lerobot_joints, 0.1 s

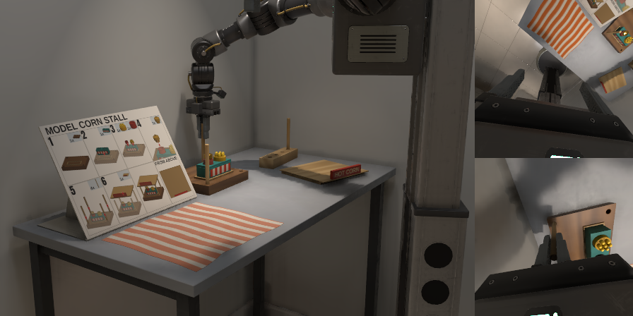R joints 80 47 -112 60 -60 8 42, 552 -517 134, 0 0 -100, -90 43 0, 11. L joints 134 12 -84 129 -70 41 -143, 312 57 545, 0 0 -100, 0 -100 0, 110. Torso joints 904. Base. Camera 144 1375 519, 15 -96 -23, -99 -15 0
{"right_j1.pos": 79.8, "right_j2.pos": 47.3, "right_j3.pos": -112.3, "right_j4.pos": 60.2, "right_j5.pos": -60.3, "right_j6.pos": 8.2, "right_j7.pos": 41.8, "right_grip.pos": 10, "left_j1.pos": 133.7, "left_j2.pos": 11.8, "left_j3.pos": -84.5, "left_j4.pos": 128.8, "left_j5.pos": -69.8, "left_j6.pos": 41.2, "left_j7.pos": -143.1, "left_grip.pos": 100, "t1.pos": 903.9, "forward.pos": 0.0, "left.pos": 0.0, "turn_left.pos": 0.0}

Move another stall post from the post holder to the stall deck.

{"right_j1.pos": 78.2, "right_j2.pos": 46.6, "right_j3.pos": -112.3, "right_j4.pos": 58.7, "right_j5.pos": -58.9, "right_j6.pos": 8.3, "right_j7.pos": 41.3, "right_grip.pos": 0, "left_j1.pos": 133.8, "left_j2.pos": 11.8, "left_j3.pos": -84.5, "left_j4.pos": 128.8, "left_j5.pos": -69.8, "left_j6.pos": 41.2, "left_j7.pos": -143.1, "left_grip.pos": 100, "t1.pos": 903.9, "forward.pos": 0.0, "left.pos": 0.0, "turn_left.pos": 0.0}
